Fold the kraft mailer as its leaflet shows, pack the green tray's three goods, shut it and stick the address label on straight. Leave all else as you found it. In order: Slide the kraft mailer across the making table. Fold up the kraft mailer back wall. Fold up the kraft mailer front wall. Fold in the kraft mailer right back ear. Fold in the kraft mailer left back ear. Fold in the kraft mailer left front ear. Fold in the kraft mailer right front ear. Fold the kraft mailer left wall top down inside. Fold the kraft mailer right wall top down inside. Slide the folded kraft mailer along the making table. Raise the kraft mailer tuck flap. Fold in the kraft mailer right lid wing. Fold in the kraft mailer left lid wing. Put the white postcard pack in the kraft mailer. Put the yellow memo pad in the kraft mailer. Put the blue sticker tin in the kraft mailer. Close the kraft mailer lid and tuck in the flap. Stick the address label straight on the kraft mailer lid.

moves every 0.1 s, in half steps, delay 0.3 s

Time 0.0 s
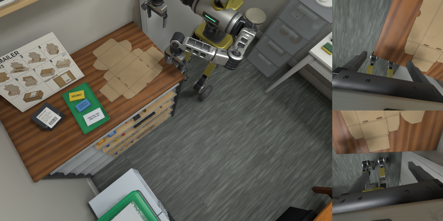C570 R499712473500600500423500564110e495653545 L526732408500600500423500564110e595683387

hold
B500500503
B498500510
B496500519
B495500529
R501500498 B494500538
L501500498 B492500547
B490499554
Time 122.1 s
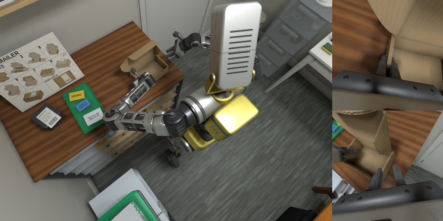C570 R515736431432572511518502598030e623713427 L466757396456576547573500569009e453701310

R490518481500548494500
R490518481500548494500
R490520484500546494500
R485536495498528496500
R480554514498510499500
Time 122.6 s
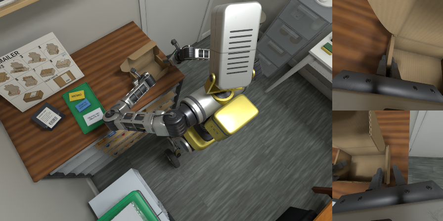C570 R513741426446575538559501580030e611723421 L466757396456576547573500569009e453701310

R478562526e500506494
R476560525500500500470e498504496 L500504500498500499521
R484538515
L500504500500500500500
hold
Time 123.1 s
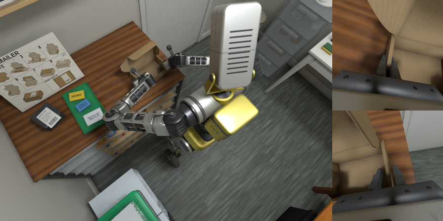C570 R508754428456577547573500568030e602728415 L466757396456576547573500569009e453701310

L500498500
L508484491
L517466480
L521458476
L521458476
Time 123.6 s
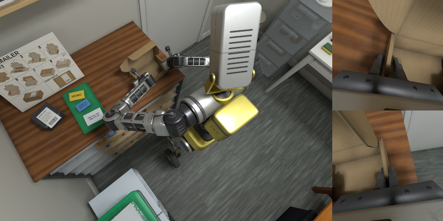C570 R507756429456577547573500568009e601729415 L466757396456577547573500569030e453701310

L515458473500510500500
L506458471497520500500
R500506500 L492458472496532499500
L481462473494544500500
L470468474494550500500
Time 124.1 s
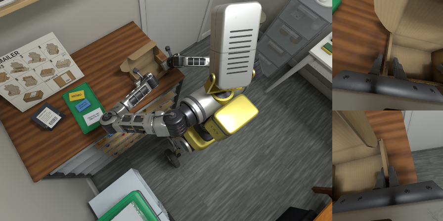C570 R507756429456577546573500569009e601729415 L471746389458577549576500565030e451698306

L461472478496550499500
L456476481496550499500
L453478484496550502470
L450480491496548502500
L449480498494550500500
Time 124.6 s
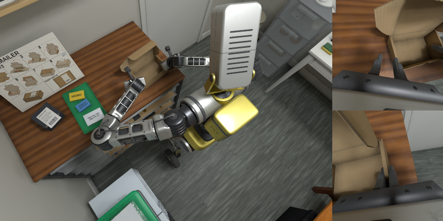C570 R507756429456577547573500569009e601729415 L464736382481579558596502528030e449685285

L449482507496550499500
L452486517496550499500e491492526
L457488529496550502500
L463490537496552502500
L468494544496552502500
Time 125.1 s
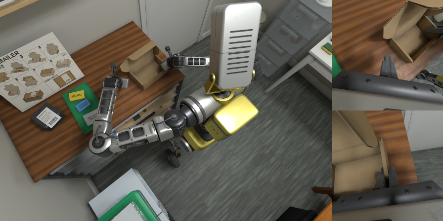C570 R507756429456577547573500569009e601729415 L449731382511582557598502478000e450678279

L471498546496550502500
L484498549496548502500
L496500551494548500500
L515506547494548500500
L529508540497542500500
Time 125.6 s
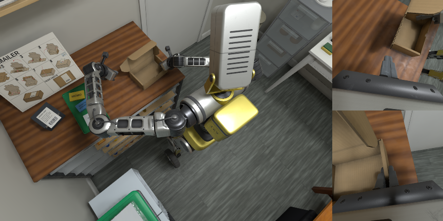C570 R507756429456577547573500569009e601729415 L442729392532584545580502440000e447680296

L529508527499526502500
L524506518
L513504509e500496503
Le500496497
hold
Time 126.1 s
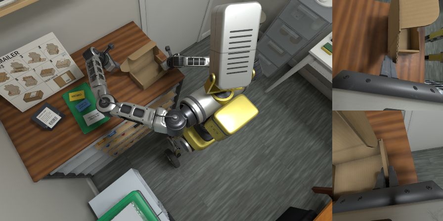C570 R507756429456577546573500569009e601729415 L447730402545585528554499416000e450682320

hold
hold
L500508484504490495500
L503512471508480491500
L517510467510472488500
L534504476513466485500
